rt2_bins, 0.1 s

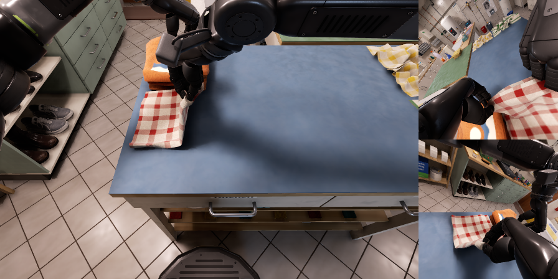R 442 42 1020, 0 0 -100, 71 71 0, 0, tips 16 43 123, 21 57 125, 4 55 125, -13 51 122, -27 53 109. L 607 58 1019, 0 0 -100, -29 96 0, 0, tips 16 -41 123, 21 -56 125, 4 -57 125, -13 -52 122, -28 -54 109. Base. Head 0 49. Camera 121 0 1306, 58 0 -81, 0 -100 0

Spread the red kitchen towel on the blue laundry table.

0 127 134 134 128 128 128 255 128 128 128 128 128 128 128 128 128 128 128 128 128 128 128 126 133 134 128 128 127 254 128 128 128 128 128 128 128 128 128 128 128 128 128 128 128 128 128 128 128 128
